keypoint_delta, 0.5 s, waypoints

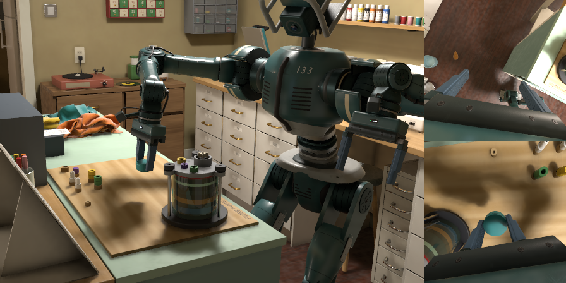R -182 466 1406, -11 99 -8, -61 0 79, 46. L 335 354 1051, -25 94 -24, -69 0 72, 110. Base. Camera 575, 1 27 96, 100 -2 0

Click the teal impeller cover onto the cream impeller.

R561420453497501512506500490 L500500500
